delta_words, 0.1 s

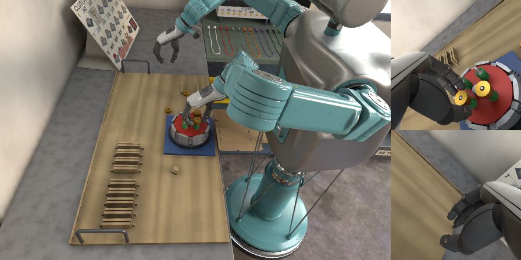R -67 582 944, 0 100 0, -100 0 -5, 26, tips 15 26 125, 24 68 125, 6 67 125. L 53 590 616, -1 100 0, 96 1 27, 26, tips 15 -26 125, 25 -66 126, 7 -67 125. Base. Camera 1552, 6 72 69, 100 -8 0

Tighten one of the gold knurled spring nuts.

R down 1 tipaway 0 open 1t500500500i500500500m500501500 L right 1 down 1 away 1 ccw 27 close 13t501493500i499508499m500504500 B500500500
